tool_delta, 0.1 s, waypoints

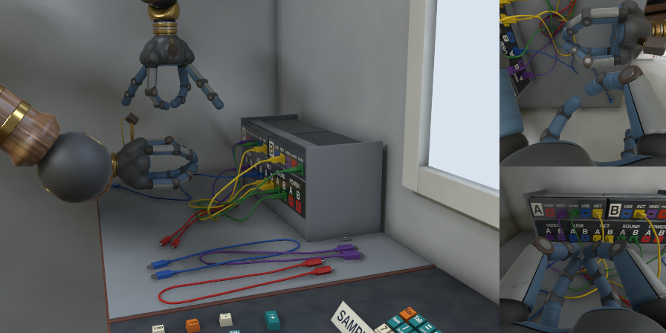R -150 286 1259, 94 7 33, 19 70 -68, 11, tips 0 -18 176, 14 0 174, 0 13 174, -15 0 174. L -202 160 1311, 1 100 0, -48 0 -88, 15, tips 0 18 161, 143 0 160, 0 -17 160, -143 0 160. Base. Camera 1209, -1 23 97, 100 3 0

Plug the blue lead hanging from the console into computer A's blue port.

R547531482499504500537t500481503i523500504m500523504r479500504 L450490524500499506501t500499500i500500499m500501500r499500500 B500500500
